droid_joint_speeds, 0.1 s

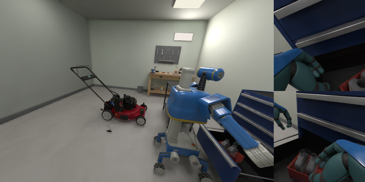R joints 26 61 -57 111 61 -25 40, 465 -107 499, -18 52 -83, 94 35 1, 26, tips 15 27 125, 21 67 125, 4 68 125. L joints 38 63 -68 116 17 -57 107, 534 186 502, 12 -31 -94, -94 -34 -1, 26, tips 15 -26 125, 21 -67 125, 4 -68 125. Torso joints 319. Base. Camera -459 -974 1224, -13 94 -31, 99 16 6

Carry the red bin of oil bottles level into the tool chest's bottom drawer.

[0.01, -0.01, 0.00, -0.01, 0.00, -0.01, 0.00, 0.73, 0.000, 0.000, 0.000, 0.000, 0.000, 0.000, 0.000, 0.000, 0.000, 0.00, -0.01, 0.00, -0.02, 0.00, 0.00, 0.00, 0.73, 0.000, 0.000, 0.000, 0.000, 0.000, 0.000, 0.000, 0.000, 0.000, 0.000, 0.000, 0.000, 0.00]
